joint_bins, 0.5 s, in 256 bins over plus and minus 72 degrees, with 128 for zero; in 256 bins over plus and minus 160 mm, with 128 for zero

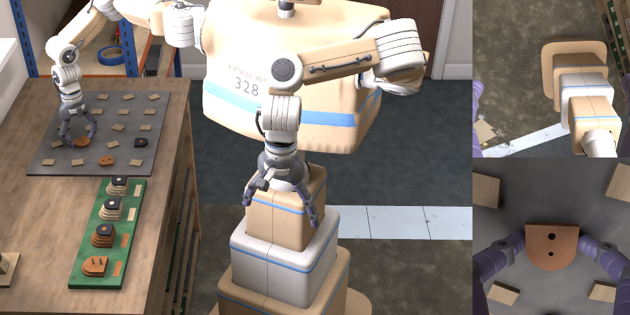R joints 91 111 -125 87 -54 2 -89, 78 -658 827, 0 0 -100, -91 41 0, 47, tips 0 -32 146, 0 32 146. L joints 131 12 -118 88 -72 40 -107, 412 161 1123, 0 0 -100, 0 -100 0, 126, tips 0 75 146, 0 -74 147. Torso joints 552. Base. Camera 1316 557 2022, -69 -38 -61, -46 89 -3

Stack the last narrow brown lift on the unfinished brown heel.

125 129 136 131 122 127 129 58 128 133 127 128 121 127 128 128 128 128 128 128 128 255 128 128 128 128 128 128 128 128 128 128
